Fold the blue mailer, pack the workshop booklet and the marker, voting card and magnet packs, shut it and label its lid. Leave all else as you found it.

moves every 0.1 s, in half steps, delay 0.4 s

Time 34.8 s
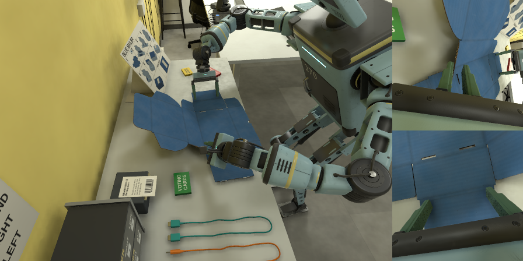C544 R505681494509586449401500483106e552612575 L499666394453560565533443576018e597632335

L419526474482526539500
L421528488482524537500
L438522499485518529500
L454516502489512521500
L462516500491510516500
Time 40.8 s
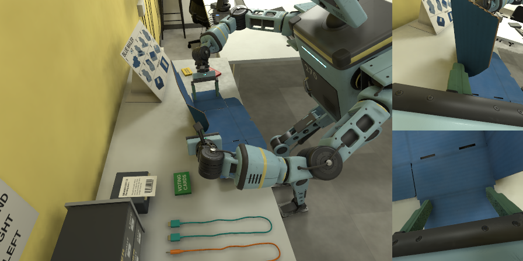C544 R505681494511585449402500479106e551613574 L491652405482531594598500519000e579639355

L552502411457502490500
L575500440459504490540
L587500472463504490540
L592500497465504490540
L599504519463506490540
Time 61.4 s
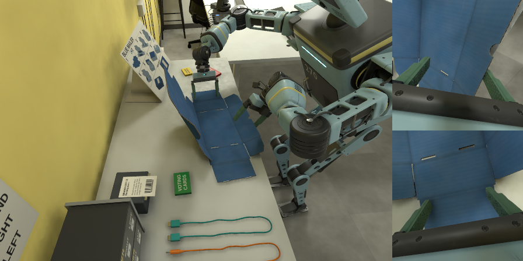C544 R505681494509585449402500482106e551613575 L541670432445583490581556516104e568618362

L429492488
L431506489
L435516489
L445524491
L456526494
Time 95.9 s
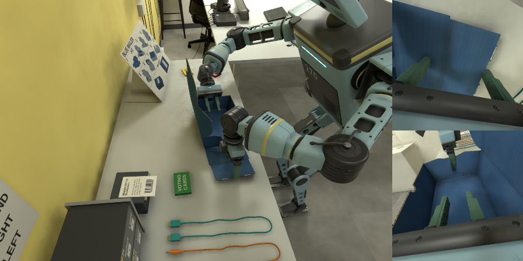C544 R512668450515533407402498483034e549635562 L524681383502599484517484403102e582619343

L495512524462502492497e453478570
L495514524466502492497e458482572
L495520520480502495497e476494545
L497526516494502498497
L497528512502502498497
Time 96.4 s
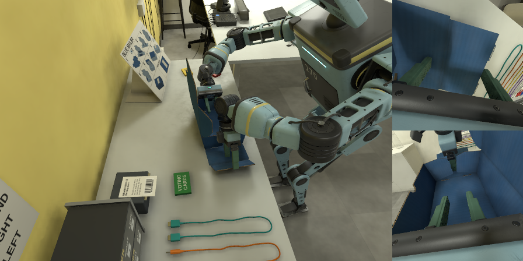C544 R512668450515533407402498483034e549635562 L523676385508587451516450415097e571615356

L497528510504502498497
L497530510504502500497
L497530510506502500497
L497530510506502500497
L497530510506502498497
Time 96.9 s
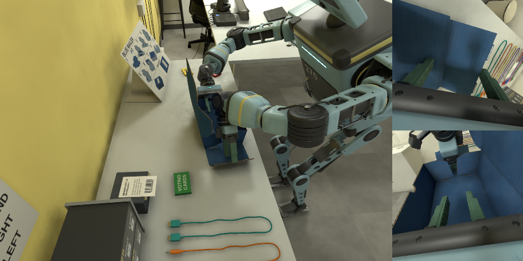C544 R512669450515533407402498483034e549635562 L523674387511578439514438423091e566611365

hold
L497530510506502500497
L499528510506502500510
L499514510e500490500
L496498508508502500500e504470494
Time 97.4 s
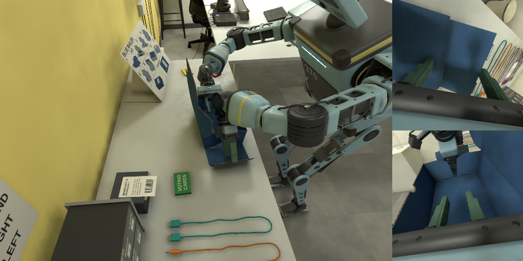C544 R512668450515533407401498483034e549635562 L523674387511578439514438423090e565611366

L496478500524496507500e518448467
L495460488539490518460e541442432
L497450476545488524460e559460409
L496456470547488522460e569480406
L498470458545486522460e576498410
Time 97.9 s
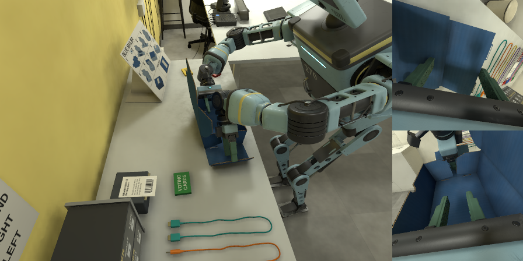C544 R512669450515533407401498483034e549635562 L523673387510580441514440421088e565608366

L497486450545486522460
L499506446545488520460
L499514446545488522470
L499524450545488522500
L498534458545488522500
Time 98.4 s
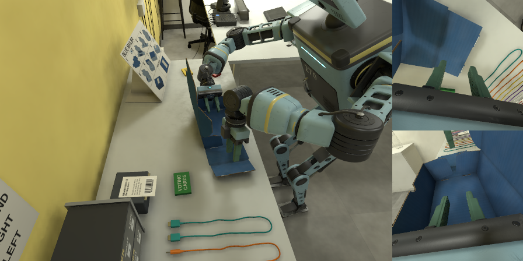C544 R512669450515533407401498483034e549635562 L523662379495598479533481407037e581599344

L497546476545486522500
L498554492545486522500
L498558504545488522500
L494554508543488520500
L487540519531492514500
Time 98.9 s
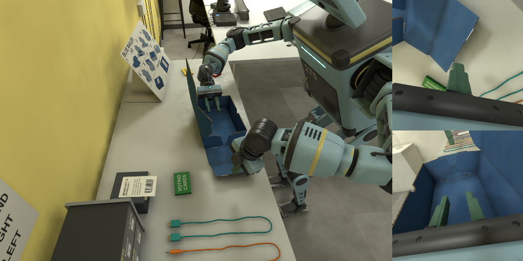C544 R512669450515533407401498483034e549635562 L523668366474595519542528414000e605608326

L478522533519498511500e492514504
L479508551512504507500e476508509
L485502559508508504500
L489494557506510504500
L489490557504512504500
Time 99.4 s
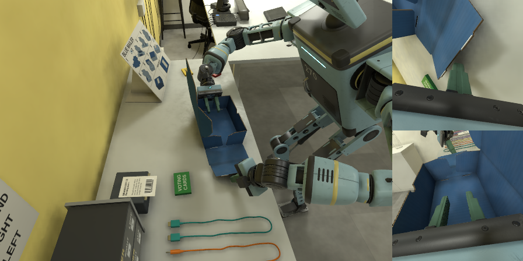C544 R512669450515533407401498483034e549635562 L522680369456577545541562433000e617618322

L489486555500512502500
L491480551496514500500
L489468551496514502500
L488456545494514504500
L488454547488512505500
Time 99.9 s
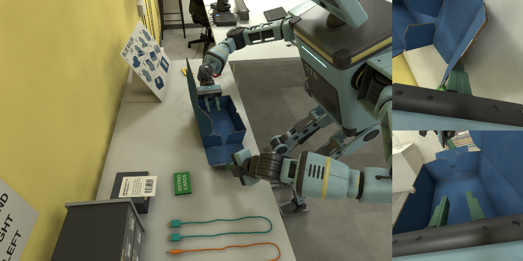C544 R512669450515533407401498483034e549635562 L518676379455572553533569435000e613619323

R502524500496498494491 L487460553484512503500e459470516
R502528500 L485470557476510501500
R504532500494500494487 L485476559468508502500
R506532498 L485482567456508502500
R508534498 L485490569448508503500
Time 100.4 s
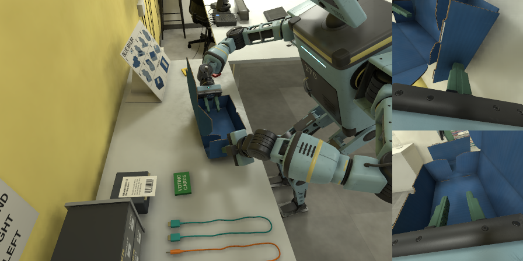C544 R512669450515533407401498483034e549635562 L516665392459574553523565427000e606616326

L487498563446506499500
L489504551448502497500
L490508545452500494500e424456588
L492510534458500494524
L493508514472500495500
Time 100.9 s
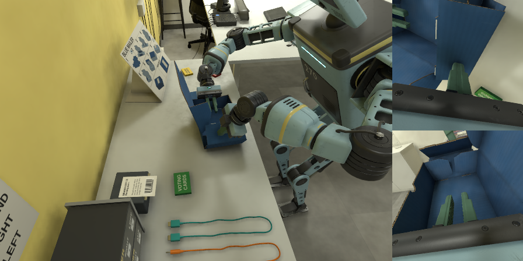C544 R511670450514533407401498484017e549635562 L513659407461588526516534407000e589605336

L496504492486500497540
L497502476494500498533
L499502474500500500540
L501504474506500502526
L501506476512500501517
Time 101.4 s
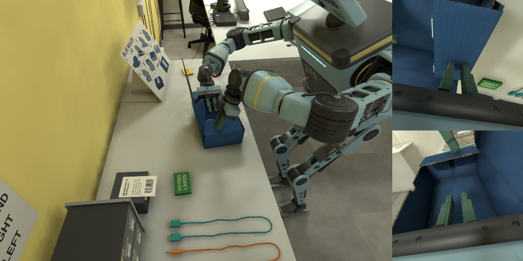C544 R511670451514534407401498484016e549635562 L511659415465593494517499401022e572596355

L499510484522500503500
L498516494532500504492
L496518502538498506500
L494516508540498506484
L495516516532500504500
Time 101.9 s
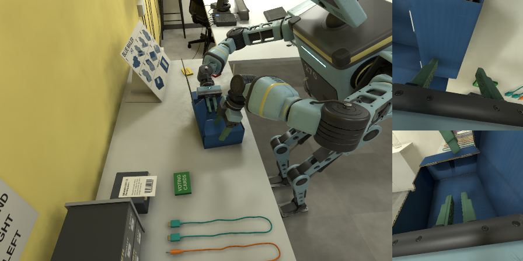C544 R511670451514534407401498484016e549635562 L512660409464593499516505401075e576597350

L493516516520500503493
L495516514500500500500
L494520508482500495495
L496526506472502493500
L496530500468500494494
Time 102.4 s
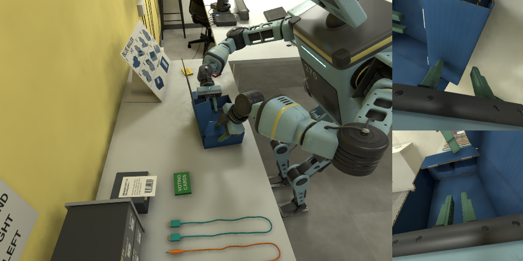C544 R511670451514534407401498484016e549635562 L511664411459587527515536408047e585606340

L498532496472500495500e470488534
L498534494478500497490e475492529
L497536490482500497500
L497530490484500497489
L499532486486498495500
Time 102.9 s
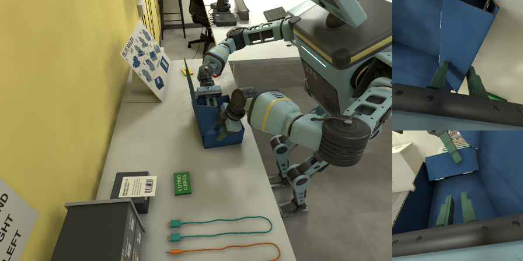C544 R511670451514534407401498484016e549635562 L511668413462592511516518403036e579606346

L499534488488500497490
L503534486490500497495
L507534490494500496494
L505528490498500496487
L503522490
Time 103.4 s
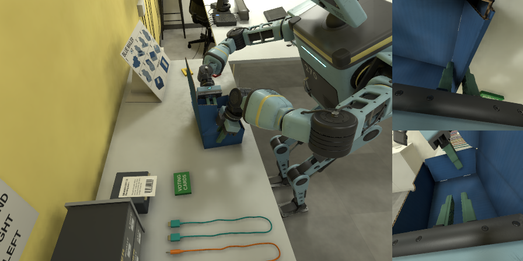C544 R511670451514534407401498484016e549635562 L511674411463593497517504401013e574605351

L502524492500500498500
hold
hold
hold
L502530498504502498507
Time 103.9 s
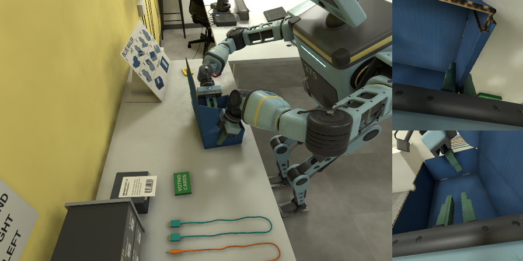C544 R511670451514534407401498484016e549635562 L512677411464593493517499401008e573605353

L500536504
L500542504
L500540504
L500540504
L500540504
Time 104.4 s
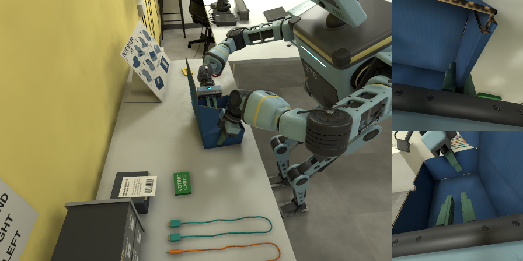C544 R512670451515534407401498484016e549635562 L512678410464593493517499402010e573606353

L500542504
L498546504
L498546504
L498542504502502500514
L498542504500502502504
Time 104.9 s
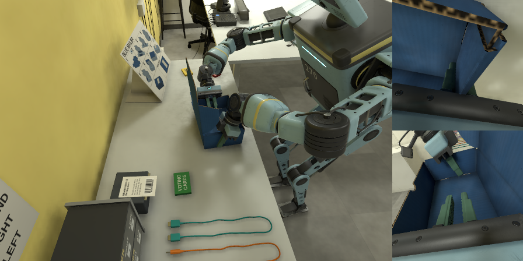C544 R512670451515534407401498484016e549636562 L512681410464593493518499402009e573608353

L496542504502502502500
L496540502
hold
hold
L496540500
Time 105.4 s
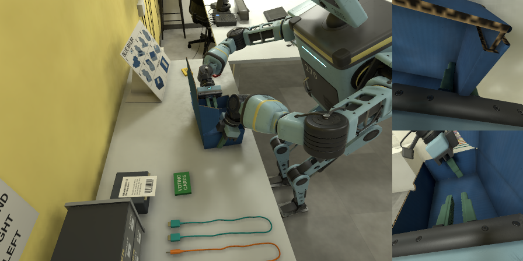C544 R512670451515534407401498484016e549636562 L513682411466594494517500401014e572608354

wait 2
R504534498494498494493
R504536500
R504522498
R504504500
R502488502 L496536500
R500474508496496498500 L496530500
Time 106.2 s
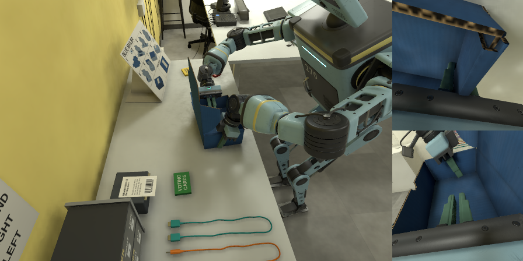C544 R512670451515533407401498484007e549636562 L513682411467594495517501401014e573609353

R495468526507484512500 L496526500
R492468548515468525500 L496522500
R491470559522460531500e484440503 L496520500
R491472559524460533500e484438501
R491470559524460533500
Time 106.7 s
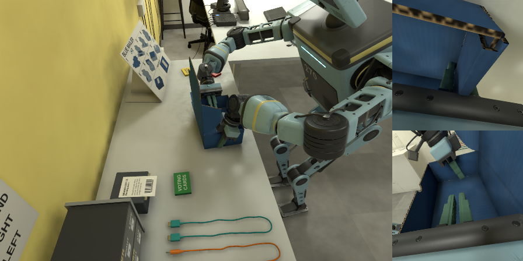C544 R512667453517533407402499481008e549635563 L513682411467594495517500401014e573608353

R493476560524460533500 L496522500
R491478563526460533500
R489484563526460533540
R489490563524460533540
R487498565524460533540
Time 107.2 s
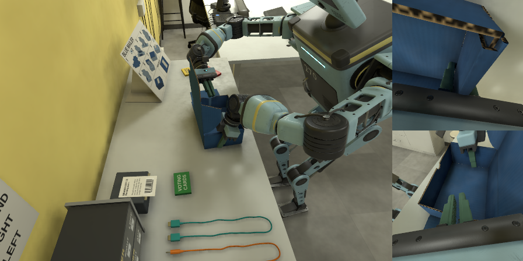C544 R511658468534558426419478446008e546621564 L513682411466594495517500401014e573609353

R487508565526460533540e500466502
R487518563526460533540e500470502
R489532553526460533540
R490546543524460533535
R491558526524460531500
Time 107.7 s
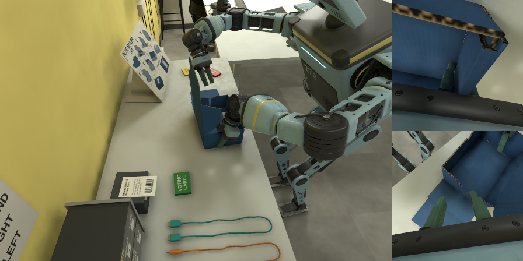C544 R508654485533583455453473416054e545610565 L513682411466594495517500401014e573609353

R493566512524460533500
R496570502526460533500
R496564500522464531500
R496540498513478519500
R496514500504492506500
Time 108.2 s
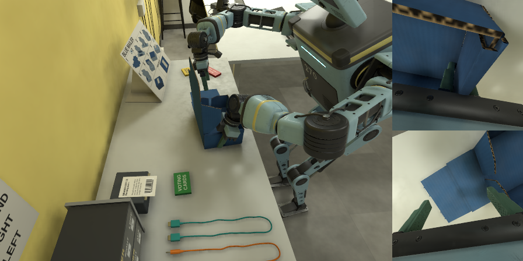C544 R506665497516598485494486401110e545607565 L513682411466594495517500401014e573608353

hold
hold
hold
hold
R500502500
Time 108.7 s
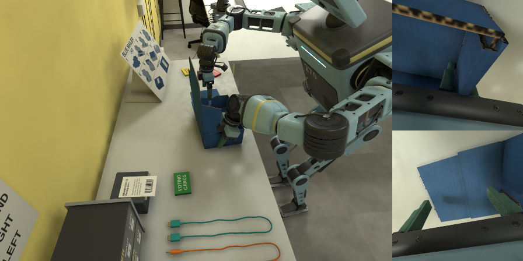C544 R506676497500600500517500401110e544609563 L513682411466594495517500401014e573608353

R502500502
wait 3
R491524510e502502504
R485542519
R489542515
R496532504498500500500
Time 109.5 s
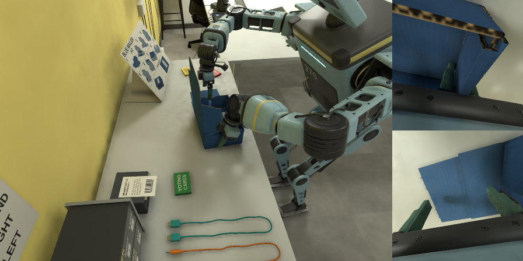C544 R506675497500600500517500401110e544608563 L513682411466594495517500401014e573608353

R498526500
R498526500
R498526500502500500497
hold
hold
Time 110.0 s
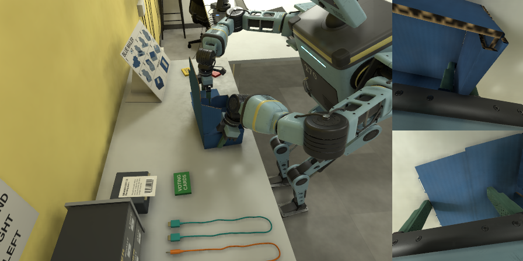C544 R505683500500600499517499401110e545611564 L513682411466594495517500401014e573608353

R498526502502500498497
hold
R498526502502502500497
hold
R498526502502500500497
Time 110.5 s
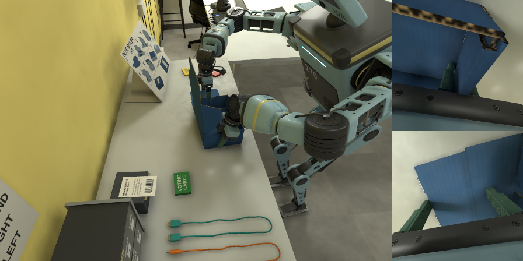C544 R504683500500600498517498402107e545611564 L513682411466594495517500401014e573608353

hold
R498526502504500500497
R498526502504500498497
hold
R498526502502500500497
hold
R498526502504500500497
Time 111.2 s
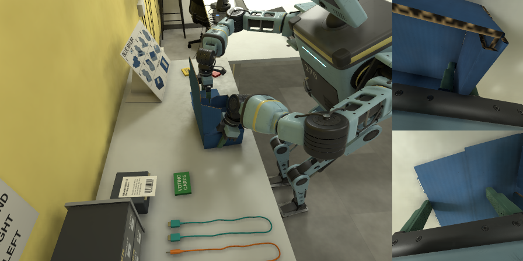C544 R504683499500600498517498401106e545611564 L513682411466594495517500401014e573608353

R498526502504500500497
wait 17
R498526502502500500497
hold
R498526502504500498497
R498526500504500498497
hold
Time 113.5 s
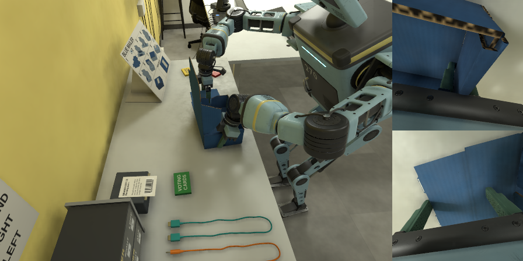C544 R504683500500600498517498401105e545612564 L513682411466594495517500401014e573608353

hold
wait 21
R500522498516500503500
R500518494530500504500
R500514492538500504497
R499512490540500506497
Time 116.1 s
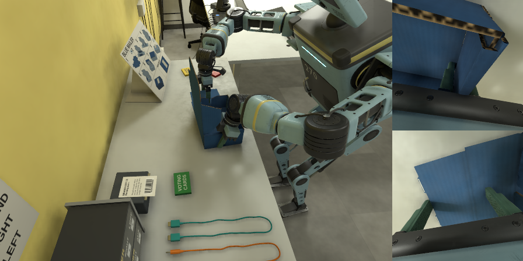C544 R504683500500600498517498401104e545612564 L513682411466594495517500401014e573608353

R499510488540500506497
R501508486540500506497
R501508484540500506497
R501510482540500506497
R501512480538500504497
